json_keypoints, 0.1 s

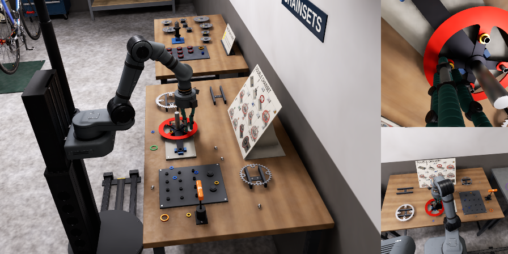R 506 74 52, 0 0 -100, -100 -6 0, 21. Base. Camera 448 -1403 1070, 4 82 -57, 100 -8 -5
{"arm": {"points": [505.1, 73.1, 172.5, 525.9, 74.9, 52.6, 485.4, 72.4, 52.4]}, "base": [0.0, 0.0, 0.000]}

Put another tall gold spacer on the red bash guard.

{"arm": {"points": [505.0, 72.9, 167.9, 523.8, 74.8, 48.0, 487.3, 72.5, 47.9]}, "base": [0.1, 0.2, 0.000]}
